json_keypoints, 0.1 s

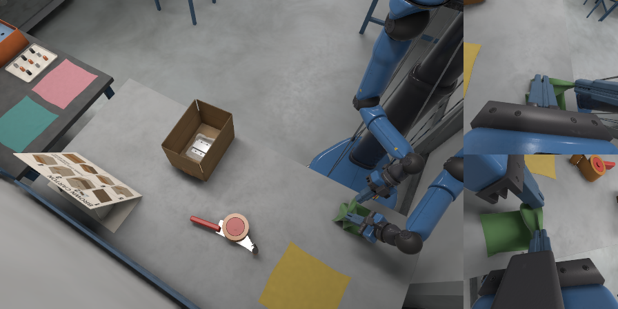R 457 -57 128, 57 -35 -74, 2 -90 44, 2. L 540 -62 118, -20 -69 -70, -98 17 11, 3. Base. Camera 962 -274 1239, -35 -25 -90, -50 86 -5
{"right": {"points": [388.2, -15.1, 217.6, 456.4, -47.0, 123.5, 456.9, -66.9, 133.2]}, "left": {"points": [563.5, 20.9, 202.0, 528.3, -59.8, 119.6, 551.1, -63.7, 116.9]}, "base": [0.0, 0.0, 0.000]}

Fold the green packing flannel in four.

{"right": {"points": [388.1, -14.3, 217.0, 456.3, -47.2, 123.3, 456.7, -65.2, 132.1]}, "left": {"points": [563.5, 22.6, 200.7, 527.1, -58.3, 118.9, 552.6, -62.7, 116.0]}}
